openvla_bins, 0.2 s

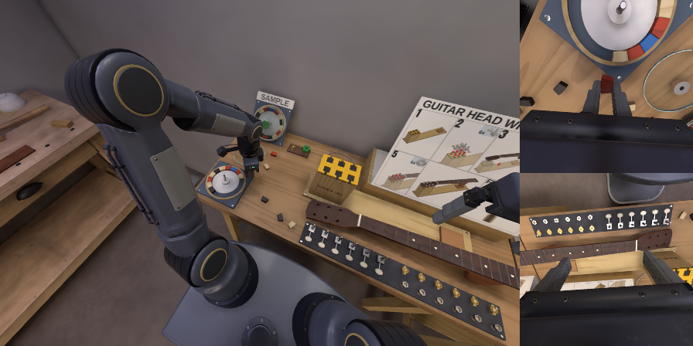R 382 102 325, 0 58 82, -90 -36 25, 110. L -34 -3 709, 0 57 82, -17 -81 56, 17. Base. Camera 649, 0 -57 -82

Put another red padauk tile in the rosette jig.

128 128 128 128 128 128 255 89 144 115 128 157 168 0 128 128 128
